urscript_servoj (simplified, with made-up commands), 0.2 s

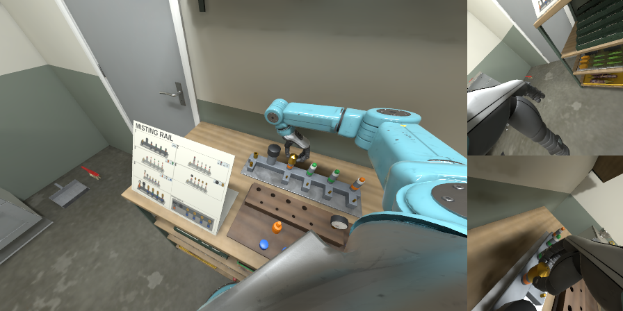R joints 70 63 -78 87 70 -116 165, 386 -486 966, 0 0 -100, -78 -62 0, 25, tips 16 27 124, 24 67 125, 5 67 125. L joints -58 34 11 112 22 -15 14, 150 399 754, 0 0 -100, -100 0 0, 96, tips 15 12 123, 21 -106 124, 4 -106 125. Torso joints 379. Base. Head -30 46. Camera 116 -41 1437, 61 -35 -71, -50 -87 0
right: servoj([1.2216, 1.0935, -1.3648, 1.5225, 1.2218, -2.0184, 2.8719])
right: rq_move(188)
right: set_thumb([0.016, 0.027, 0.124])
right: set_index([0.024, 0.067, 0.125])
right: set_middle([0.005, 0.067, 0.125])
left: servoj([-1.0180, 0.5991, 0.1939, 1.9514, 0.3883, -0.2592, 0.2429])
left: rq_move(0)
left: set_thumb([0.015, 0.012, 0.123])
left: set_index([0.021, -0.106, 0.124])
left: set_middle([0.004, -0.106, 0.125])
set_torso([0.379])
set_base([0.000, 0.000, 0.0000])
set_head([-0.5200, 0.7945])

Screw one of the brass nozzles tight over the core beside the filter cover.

right: servoj([1.2223, 1.0991, -1.3666, 1.5377, 1.2167, -2.0180, 2.8637])
right: rq_move(223)
right: set_thumb([0.016, 0.026, 0.124])
right: set_index([0.024, 0.068, 0.125])
right: set_middle([0.005, 0.068, 0.125])
left: servoj([-1.0182, 0.6001, 0.1935, 1.9497, 0.3891, -0.2567, 0.2430])
